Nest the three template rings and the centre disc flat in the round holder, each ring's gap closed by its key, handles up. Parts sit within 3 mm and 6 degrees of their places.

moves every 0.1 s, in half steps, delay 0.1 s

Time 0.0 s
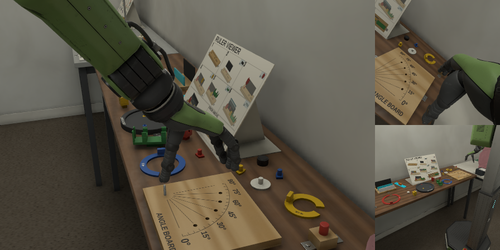C526 R501590388500600500590500543096t515488623i521606624m504606625r487607622e449487340

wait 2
Ri501500500r500489501
Ri502500500m501500500r500458494
Rm502500500r502436467
Rm502500500r503447447
Ri501500500r502475456
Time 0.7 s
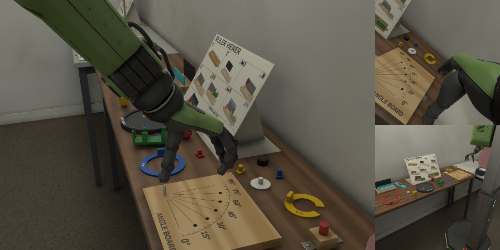C526 R501590388500600500590500543096t515488623i523605624m505606625r488552605e449487340

Rr501495477
Rr500499493
Rt500501500i500499500m500499500r500500494
R499500498500506500500t500509501i500488501m500491500r500501496
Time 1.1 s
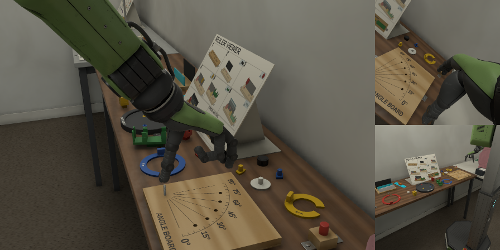C526 R501590388500600500590500543096t515488623i524605624m506606625r490539569e449487340

R500502494499514498500t500511501i500485501m500488500
R501504487499520496500t500515501i500486500m500488500
R500504485498526494500t500512500i500489500m500488500
R500504483500530494500t500513500i500488500m500488500
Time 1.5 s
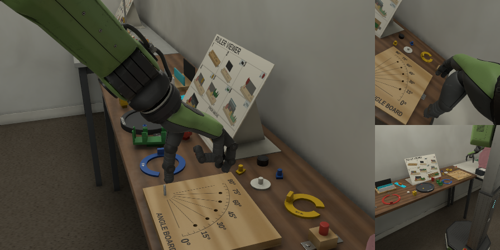C526 R502590386502600499595498532075t515501624i524590625m506594625r490540566e445490338

R499502481500534494500t500514500i500487500m500488500
R500502478498536494500t500513500i500488500m500488500
R499502477498538494500t500511500i500488500m500488500
R498500479498538494500t500509500i500489500m500488500
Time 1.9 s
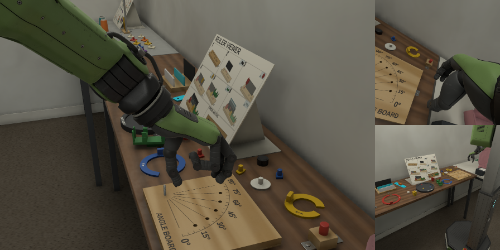C526 R502591382506600498600494507045t515517624i524575625m506579625r490540566e437497337

R498500479498536494500t500509500i500495500m500488500
R498500479500536494500t500508500i500496500m500495500
R498500479498536494500t500503500m500496500
R498500479498538494500i500499500
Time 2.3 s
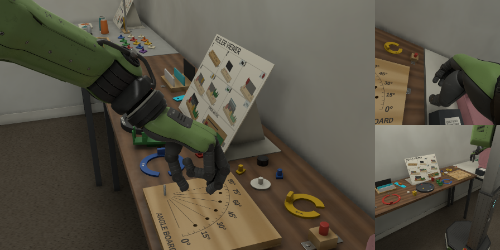C526 R501591377509599495597490479025t515527624i524567625m506567625r490540566e431506338

R498498479499538496500t500505499i500496499m500495499r500500499
R498496479499536496500t500501500i500499500m500499500r501500500
R498496479499536496500t500501500i500501500r501500500
R499496481499536496500i500502500r500500501
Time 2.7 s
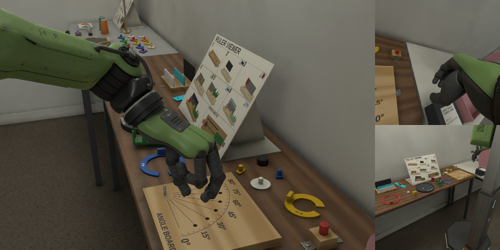C526 R501591372510599491587487453020t515529624i524564625m506564625r490540566e427515340

R499496481499538496500i500501500r499500500
R499496481499538496500
R499494481499536496500
R497494482497536497500
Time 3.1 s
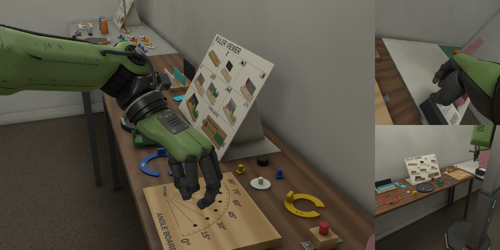C526 R500590368510599487570484431022t515528624i524565625m506565625r490540566e425523345

R498494484497538497500
R498494484497538497500
R497492486497536497500
R495492487497536497500
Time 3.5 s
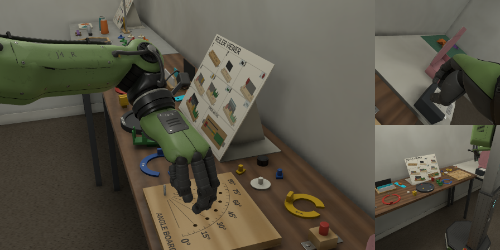C526 R500589364508598483548482414022t515528624i524565625m506565625r490540566e427530350

R496494489497534499500
R496494491497530499500
R498494490497526499500
R497494493497524499500
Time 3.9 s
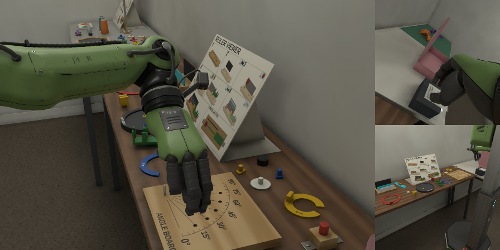C526 R499588362505598480526480406022t515528624i524565625m506565625r490540566e429534355

R498496494497520499500
R499496496499512498500
R497498499
hold
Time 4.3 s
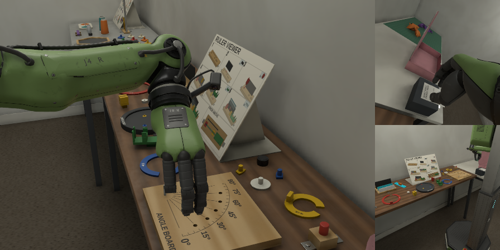C526 R498587361503598479514478403022t515528624i524565625m506565625r490540566e431536357

hold
hold
B498500503
B491500511
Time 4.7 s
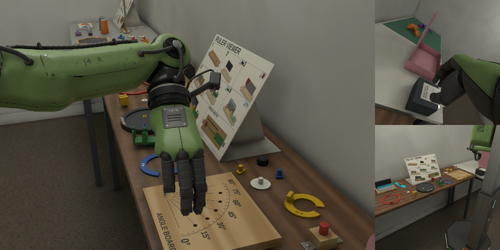C526 R498587361503598479514478403022t515528624i524565625m506565625r490540566e431536356

B482500522
R497498499 B473499532
B466499542
R496498501 B458498551
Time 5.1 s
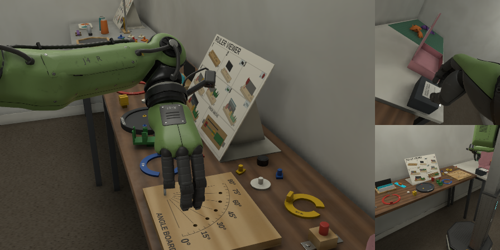C526 R497587366505598479521478405022t515528624i524565625m506565625r490540566e429536357

B452497559
B446497566
B442496570
R499498498 B438496575
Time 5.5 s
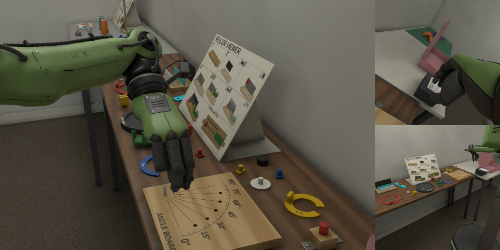C526 R491587379508598480538478410022t515528624i524565625m506565625r490540566e426536357

B436495577
B435495578
B435495578
B437495575
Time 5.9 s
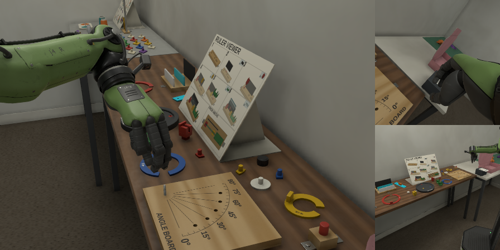C526 R480586393513598483559478422022t515528624i524565625m506565625r490540566e422536356

B439496573
B443496568
B448496562
R501502502 B454497555
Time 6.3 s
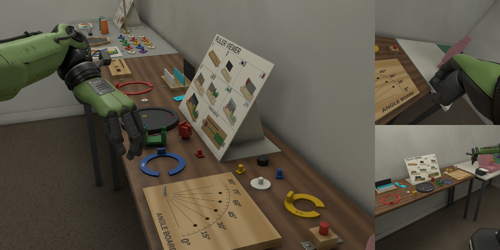C526 R467586402517598486574478437022t515528624i524565625m506565625r490540566e419536354

B461498545
B469498537
R501502502 B476499528
B485499517
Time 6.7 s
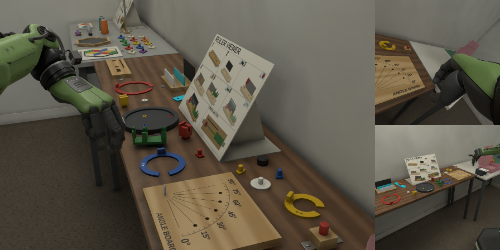C526 R458587407518598489582479447022t515528624i524565625m506565625r490540566e417536353

R502502499 B494499508
B502499505
R501502504 B509499506
B516499510
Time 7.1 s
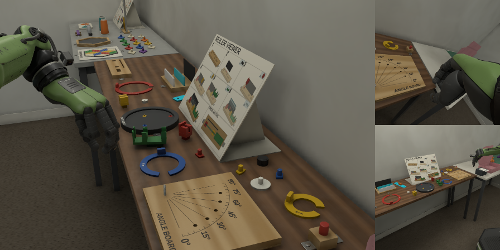C526 R457587407519598489583478449022t515528624i524565625m506565625r490540566e418536353

R500500504 B523500515
B529500520
B535500522
R500500504 B541501524
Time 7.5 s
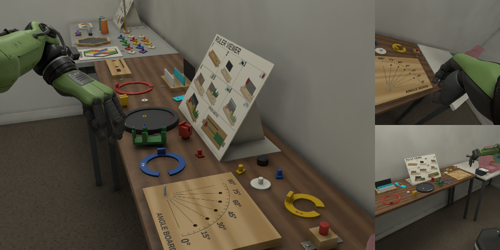C526 R459587422519598490585478451022t515528624i524565625m506565625r490540566e421536369

B547501527
B552501528
B556502529
B561502533
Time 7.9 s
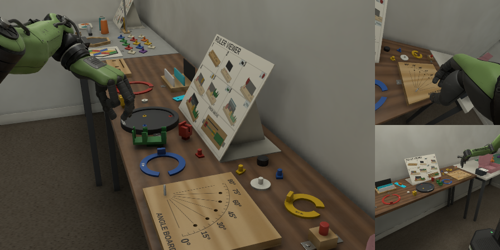C526 R460587452519598491588479457022t515528624i524565625m506565625r490540566e426536398

B564503532
B567503533
B569503533
B571503532
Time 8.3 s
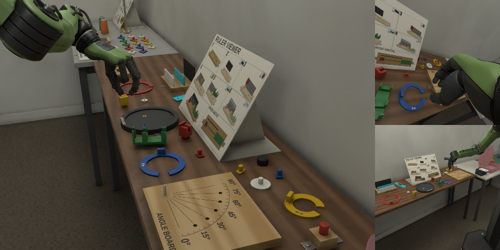C526 R457587494520598493591479466022t515528624i524565625m506565625r490540566e428536438

B572503533
B573503533
B573503532
B572503531
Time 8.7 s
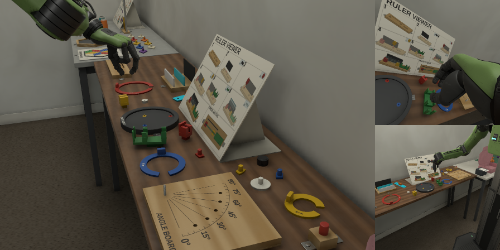C526 R450587539521598495594479475022t515528624i524565625m506565625r490540566e427536480

B571503530
B568502528
B565502527
B562502527
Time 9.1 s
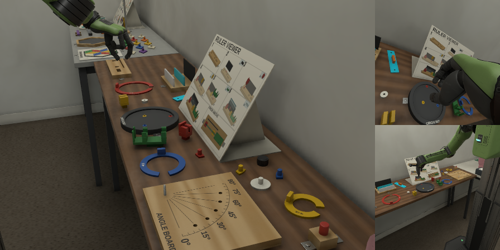C526 R439587581521598497596478484022t515528624i524565625m506565625r490540566e422536519

B558502526
B554502523
B549502521
B544501518
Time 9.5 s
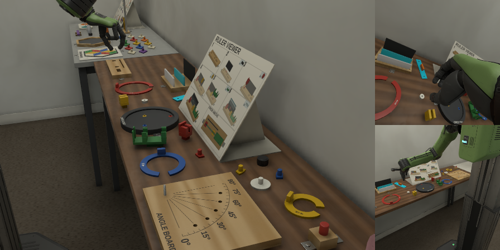C526 R427587614521598498597478492022t515528624i524565625m506565625r490540566e415536551

R500500496 B538501515
B532501513
B525501511
B519501507
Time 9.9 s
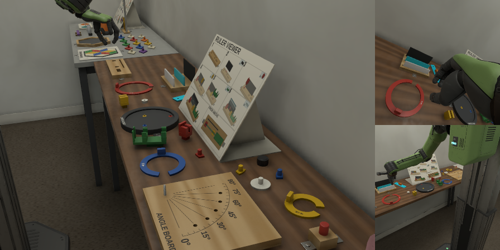C526 R418587635522598499598478497022t515528624i524565625m506565625r490540566e410536569

B512501505
B506501503
hold
hold
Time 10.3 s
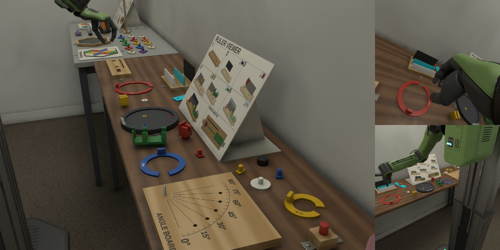C526 R416587640522598500598478498022t515528624i524565625m506565625r490540566e409536573

hold
hold
hold
hold
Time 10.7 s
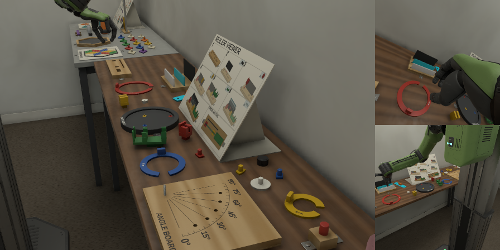C526 R416587640522598500598478498022t515528624i524565625m506565625r490540566e409536573

hold
hold
R508512499494502500500 B500500500
R517522500487504501500
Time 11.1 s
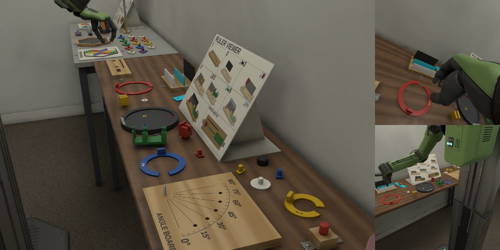C526 R416587640522598499598478498022t515528624i524565625m506565625r490540566e409536573

R520524501486506501500
R520522501487504501500
R513512499492502501500
hold
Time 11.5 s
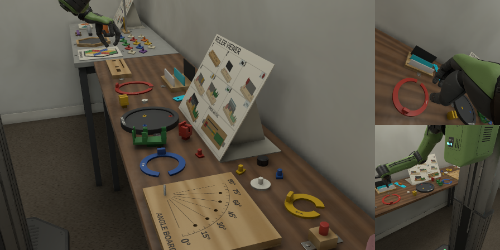C526 R420592640521597489598479497022t515528624i524565625m506565625r490540566e406538576

hold
hold
R500502500
R500508500e500508500
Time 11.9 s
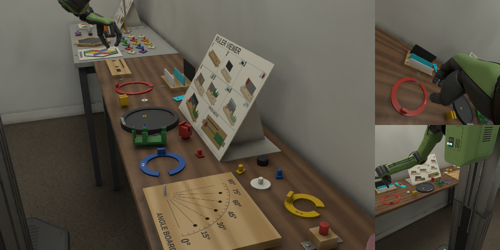C526 R420592640521597488598479497022t515528624i524565625m506565625r490540566e406538576

R499522498e500524500
R499538498e500538500
R498550501e498546501
R499554503e496548501
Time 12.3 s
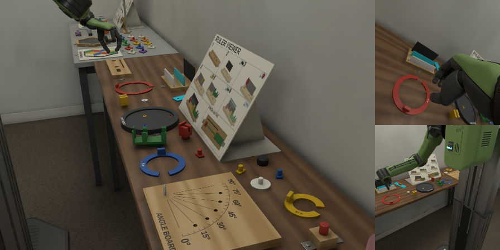C526 R420600639520597488598479497022t515528624i524565625m506565625r490540566e406545575

R499550503e498546501
R498544501e500544500
R498544501e500544500
R500544500e500544500
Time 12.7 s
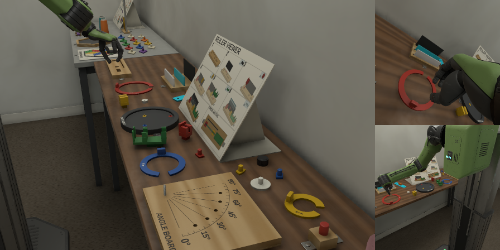C526 R420611639520597488598480497022t515528624i524565625m506565625r490540566e406555575

R498542501e500544500
R498534501e503542501
R498522501e503530501
hold
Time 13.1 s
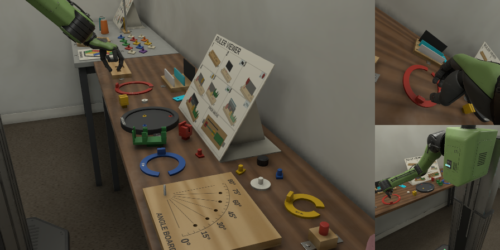C526 R420618640521597488598479497022t515528624i524565625m506565625r490540566e406564576

hold
hold
hold
R504522499499500503500
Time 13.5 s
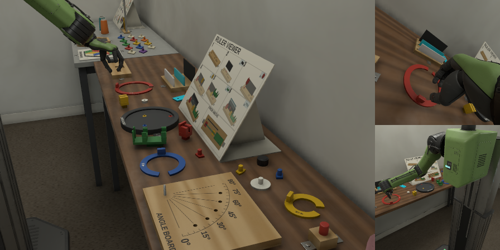C526 R420618640521597488598479497022t515528624i524565625m506565625r490540566e406564576

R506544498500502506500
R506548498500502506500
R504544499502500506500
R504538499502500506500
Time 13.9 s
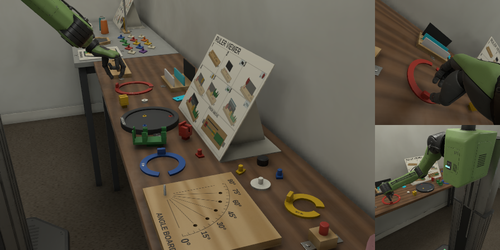C526 R421628639516598488599483496022t515528624i524565625m506565625r490540566e404567575

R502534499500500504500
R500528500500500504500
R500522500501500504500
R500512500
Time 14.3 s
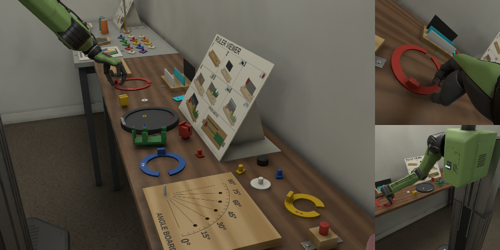C526 R421634639513599489599487496022t515528624i524565625m506565625r490540566e401568575

hold
hold
R500484500499500496500
R498466501500500494500
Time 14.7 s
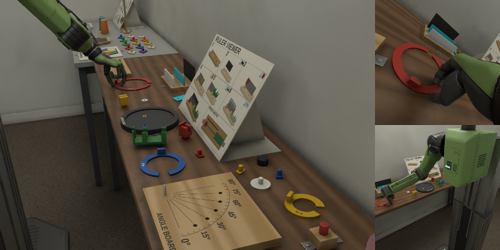C526 R421633639513598489599486496022t515528624i524565625m506565625r490540566e402568575

R497456510502500493500
R495450519504500494500
R492442529504500494500
R490438534507498495500
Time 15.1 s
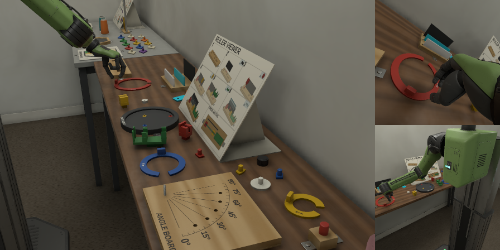C526 R421622643517598491598482495022t515528624i524565625m506565625r490540566e404566577

R489440537507498495500
R492442533507500497500
R492450529507500497500
R494462522506500498500
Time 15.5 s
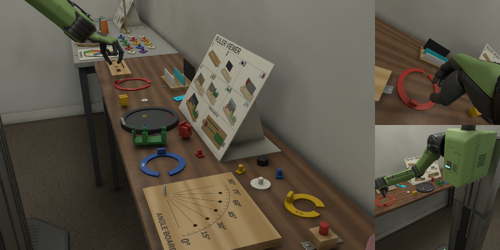C526 R419610650520598497598480495022t515528624i524565625m506565625r490540566e406563582

R496478512
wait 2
R500500500
hold
R500510500e502510499
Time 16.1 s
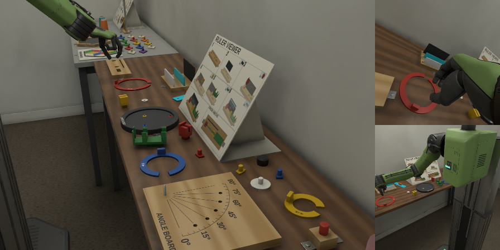C526 R418607652520598498598480495022t515528624i524565625m506565625r490540566e406562583

R500526500e502528499
R500542500e499540498
R498546501e499544498
R498544501e500544500
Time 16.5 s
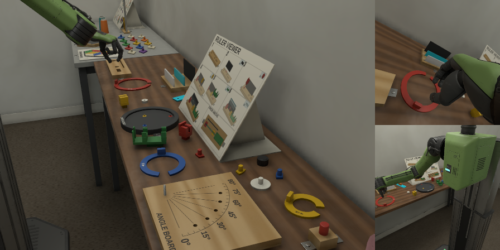C526 R418614652520598498598480495022t515528624i524565625m506565625r490540566e406570583

R498532501e502536499
R500514500e502518499
R500502500
hold
